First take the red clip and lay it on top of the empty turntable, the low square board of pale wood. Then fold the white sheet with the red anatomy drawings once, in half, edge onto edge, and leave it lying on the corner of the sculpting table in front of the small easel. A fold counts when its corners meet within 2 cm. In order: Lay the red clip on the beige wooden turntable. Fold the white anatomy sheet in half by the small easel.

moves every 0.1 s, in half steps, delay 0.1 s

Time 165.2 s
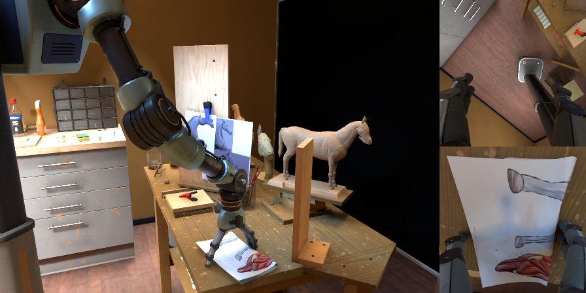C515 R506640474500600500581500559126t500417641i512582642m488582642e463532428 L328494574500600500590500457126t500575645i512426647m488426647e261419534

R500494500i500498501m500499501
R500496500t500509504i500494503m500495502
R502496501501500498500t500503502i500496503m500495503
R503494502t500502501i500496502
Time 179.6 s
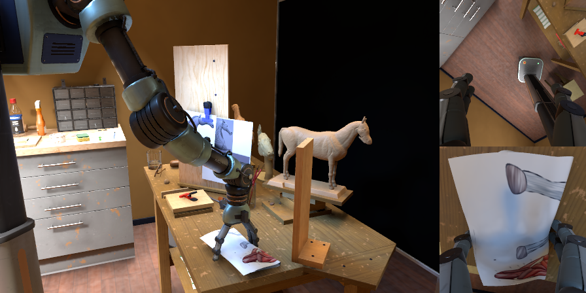C515 R509637477498600498581503559125t500428645i512571647m488570647e466532432 L328494574500600500590500457126t500575645i512426647m488426647e261419534

hold
hold
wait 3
Rt500504501i500496501m500497501
R500496500t500507502i500494502m500495502
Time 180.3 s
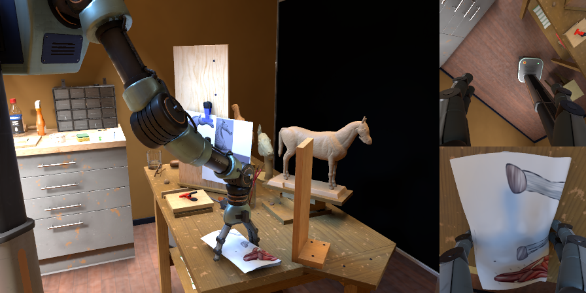C515 R510638477498600498581503559124t500429646i512571647m488569647e466533432 L328494574500600500590500457126t500575645i512426647m488426647e261419534

R502496501
R504498500t500505501m500496501
R504498500
R503498502i500498500
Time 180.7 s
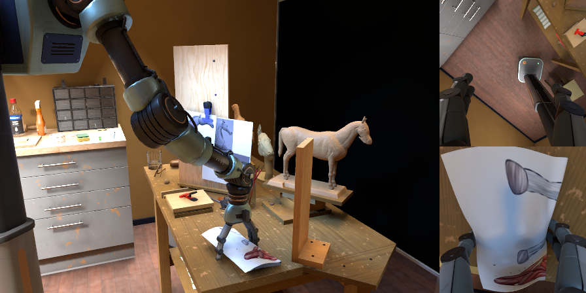C515 R510637477498600498581503559113t500435648i512566648m488565648e466532433 L328494574500600500590500457126t500575645i512426647m488426647e261419534

Rt500502500i500498500m500498500
Rt500502500i500497500
Rt500503500m500497500
Ri500497500
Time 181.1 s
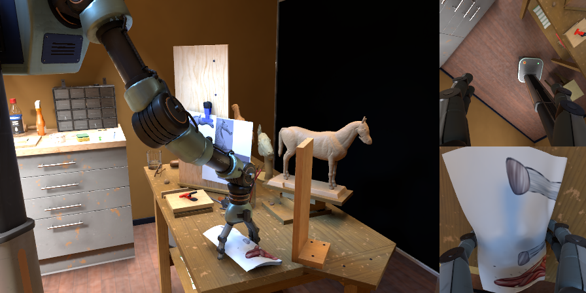C515 R511637478498600498581503559110t500437648i512564648m488563648e466533433 L328494574500600500590500457126t500575645i512426647m488426647e261419534

Rt500503500m500497500
Ri500497500
Rt500503500m500498500
Ri500497500m500497500
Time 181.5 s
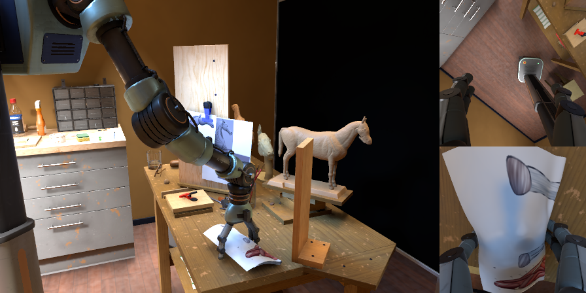C515 R511637478498600498581503559105t500439647i512562648m488561648e466533433 L328494574500600500590500457126t500575645i512426647m488426647e261419534

Rt500503500
Ri500497500m500497500
Rt500503500i500497500
Ri500497500m500497500
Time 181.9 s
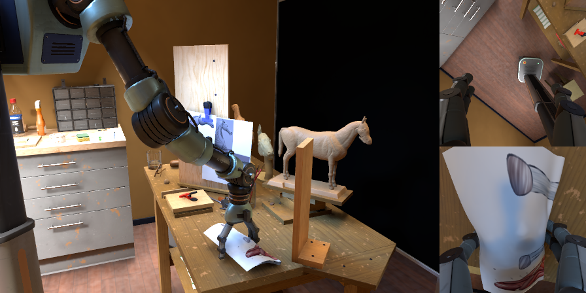C515 R511637478498600498581503559100t500442647i512559648m488558648e466533433 L328494574500600500590500457126t500575645i512426647m488426647e261419534

Rt500503500i500497500
Rm500497500
R499498497499500502500t500505500i500496500m500496500
R502498501t500509500i500493500m500492500
R505498503499500502500t500509500i500492500m500492500
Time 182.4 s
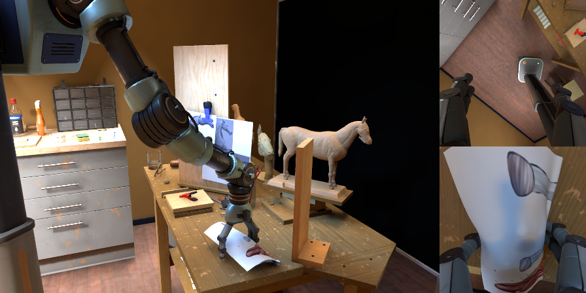C515 R511637477497600497581504559092t500446647i512556648m488555648e467533434 L328494574500600500590500457126t500575645i512426647m488426647e261419534

R507498504t500508499i500492500m500492499
R505498503t500506499i500494500
R503498502t500502499
R503498502i500498499
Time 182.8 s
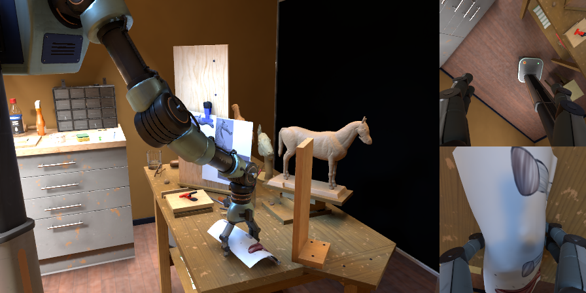C515 R512637478496600497581505559076t500455646i512548648m488547647e467533435 L328494574500600500590500457126t500575645i512426647m488426647e261419534

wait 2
Ri500499500
hold
Rt500500499
hold
Rt500499500i500499500
R496498495i500501500m500501500
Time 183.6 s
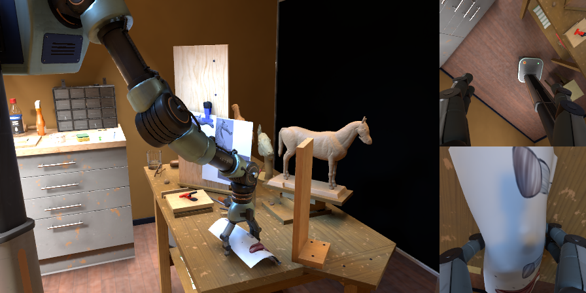C515 R512637479496600497581505559077t500453645i512548647m488547647e467533436 L328494574500600500590500457126t500575645i512426647m488426647e261419534

R492500493t500497501i500502500m500503500
R491500492t500494500i500506500m500507500
R491500492501500498500i500504500m500504500
R492498493t500492499i500507499m500508499
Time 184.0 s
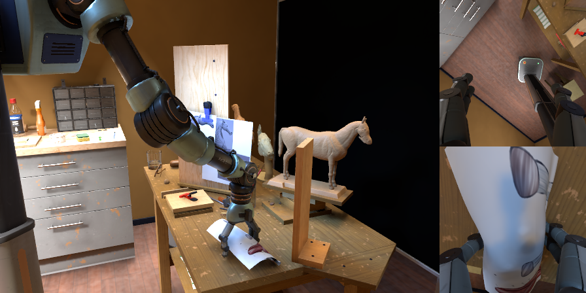C515 R511637478496600497581505559088t500447646i512552647m488552647e467533434 L328494574500600500590500457126t500575645i512426647m488426647e261419534

R492498493501500498500t500495500i500504500m500505499
R494498494t500492500i500508500m500509499
R492500493501500498500t500496500i500504500m500505500
R492500493t500493499i500507499m500508499
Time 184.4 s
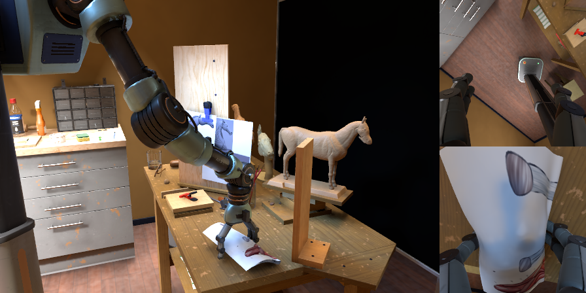C515 R510637477498600498581503559106t500438645i512561647m488561646e466532432 L328494574500600500590500457126t500575645i512426647m488426647e261419534

R492500493i500504500m500503500
R494498494503500499500t500492499i500507500m500503500
R492498493i500504500
R492498493t500493499i500504500m500503500
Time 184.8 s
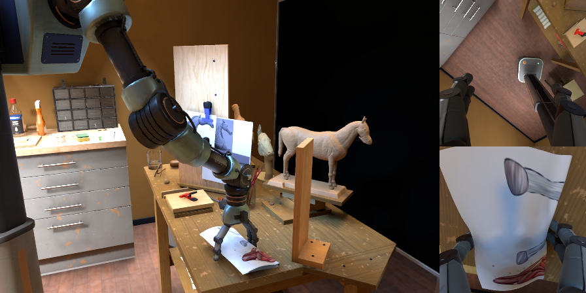C515 R508638476498600499581502559121t500430644i512569646m488566646e465532430 L328494574500600500590500457126t500575645i512426647m488426647e261419534

R493498496t500497500i500500501m500503501
R494500494t500498501i500501501m500505501
R492500493501500498500t500501502
R492500493t500501502i500503500m500504500
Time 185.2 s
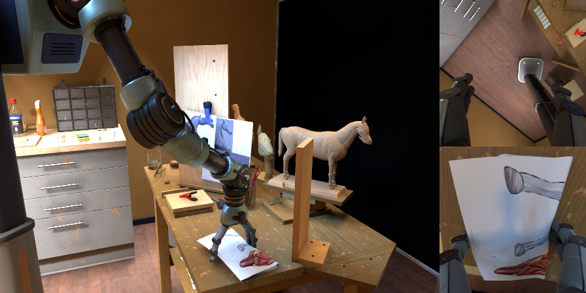C515 R507638475499600499581502559126t500424644i512572646m488572646e464532428 L328494574500600500590500457126t500575645i512426647m488426647e261419534

R492500493t500502502i500504500
R493500496t500501500i500506498m500504498
R493502496t500498499i500503499
R492502493t500493496i500503497m500505497
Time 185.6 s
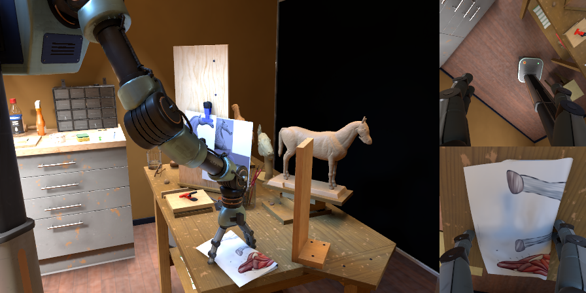C515 R506638474499600499581501559126t500426645i512577645m488576646e464532427 L328494574500600500590500457126t500575645i512426647m488426647e261419534

R492504493t500496498i500500499m500502499
R492502493501500498500t500493496i500505497m500505497
R494502494t500498499i500501499m500501499
R496502495t500493496i500507496m500507496
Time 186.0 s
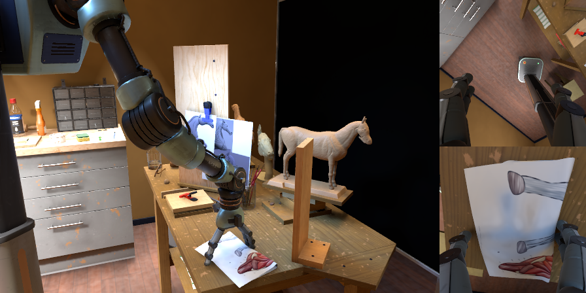C515 R504639473500600500581500559126t500419642i512580643m488580643e463532426 L328494574500600500590500457126t500575645i512426647m488426647e261419534

R498500496501500498500
R499492497
R499484497
R498472499
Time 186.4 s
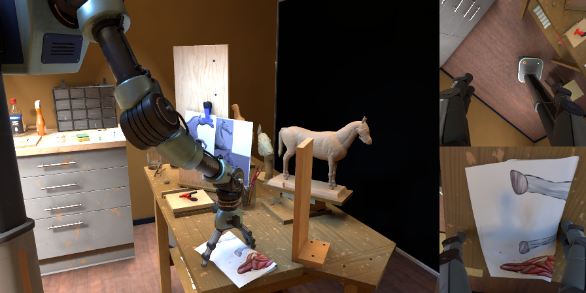C515 R504638473501600500581499559126t500414639i512585640m488586640e463531425 L328494574500600500590500457126t500575645i512426647m488426647e261419534

R498462499
R498454499
R499452497
R499458497
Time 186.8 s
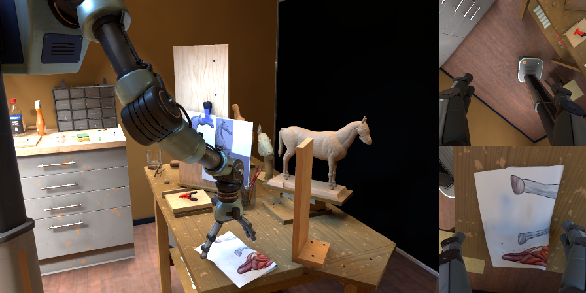C515 R504630473501600500581499559126t500413638i512586640m488586640e466525419 L328494574500600500590500457126t500575645i512426647m488426647e261419534

R498468499
R499480502
hold
hold
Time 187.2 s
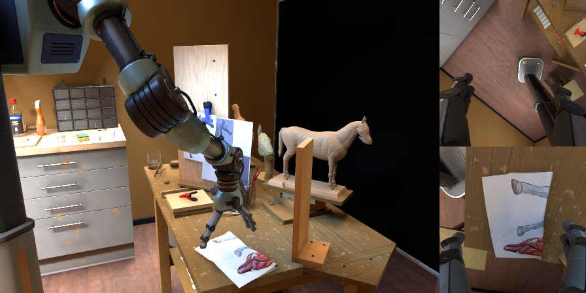C515 R504625473501600500581499559126t500413638i512586640m488586640e468522416 L328494574500600500590500457126t500575645i512426647m488426647e261419534

R499500497
Rt500504502i500496502m500496502
R497502501501500498500i500495502m500495502
R498504503502500497500t500503502i500496503m500495503
R496508507505500496500t500502502i500496503m500496503
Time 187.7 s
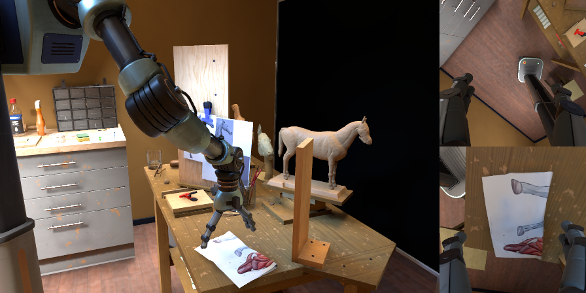C515 R504625473501600500581499559126t500416640i512582641m488582641e468523416 L328494574500600500590500457126t500575645i512426647m488426647e261419534

R496512507505500496500t500506504m500497502
R496512507504500493500t500504503i500494504m500495503
R495512509504500493500t500508504i500494503m500494503
R493514508504500493500t500503502i500493503
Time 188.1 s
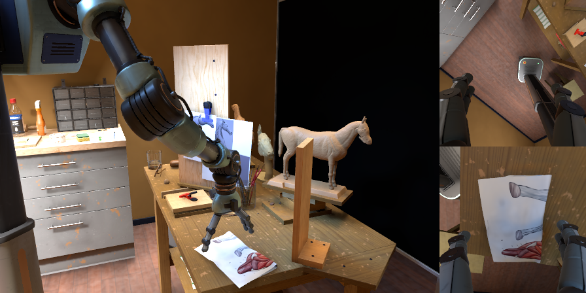C515 R503628475505600503581494558126t500421643i512578645m488578644e464525417 L328494574500600500590500457126t500575645i512426647m488426647e261419534

R496514507506500494500t500507501i500492501m500495501
R496512507506500494500t500508501i500495501m500496501
R496512507504500493500t500506500i500496499m500494500
R496510507503500495500t500503500i500496500m500494500
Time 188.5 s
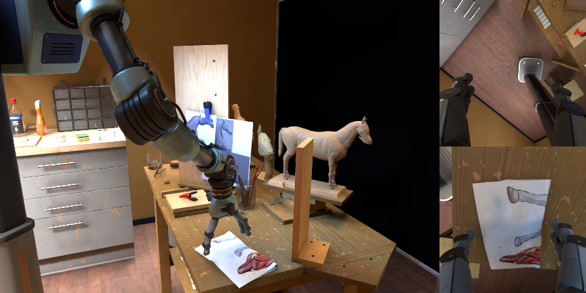C515 R503631477510599507580488558123t500430646i512570647m488572646e461528418 L328494574500600500590500457126t500575645i512426647m488426647e261419534

R495508504502500497500t500503500i500496500m500495500
R498506503502500497500i500495500m500495500
R498506499504500498500t500503500m500495500
Rt500503500i500496500m500495500
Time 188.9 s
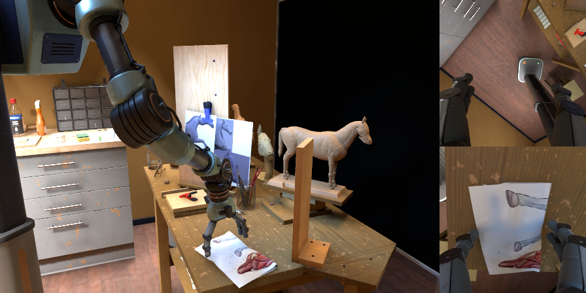C515 R502633478513599508580485558113t500434646i512564647m488564647e459529418 L328494574500600500590500457126t500575645i512426647m488426647e261419534

R499500497501500498500t500503500
Rt500503500m500499500
Ri500497500m500497500
Rm500498500
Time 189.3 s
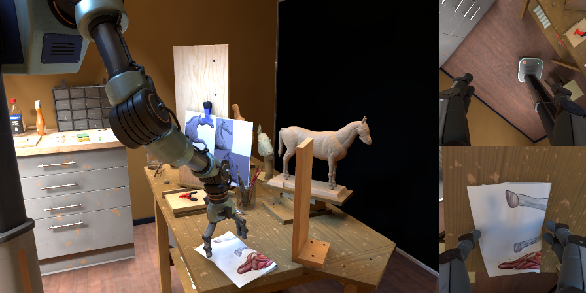C515 R502633478513599509580484558105t500438646i512561647m488560647e459529418 L328494574500600500590500457126t500575645i512426647m488426647e261419534

R498502499501500498500i500499500m500499500
R499506497503500495500m500499500
R498508496506500494500i500499500
R498508496507500492500t500501500
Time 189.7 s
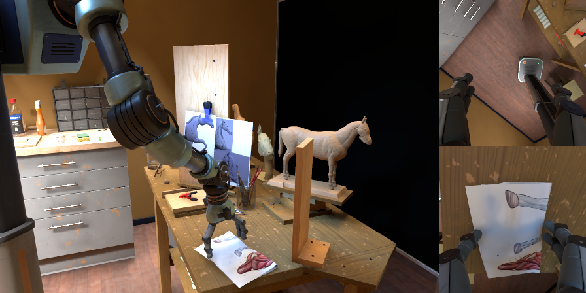C515 R502634478516598511579480558103t500438646i512559647m488558647e458529418 L328494574500600500590500457126t500575645i512426647m488426647e261419534

R497508498i500501500
R498508499t500502500i500500499m500501500
R502508501498500503500i500500499
R503508502493500508500t500501500i500499500
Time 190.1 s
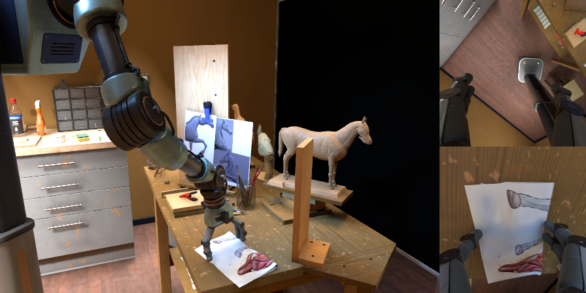C515 R502636477517598512579479557102t500439646i512559646m488559647e457530418 L327494573500600500590500457126t500575645i512426647m488426647e261419534

R506510501491500511500
R505510503490500513500t500501500i500500501
R504510500490500513500
R502510501491500511500
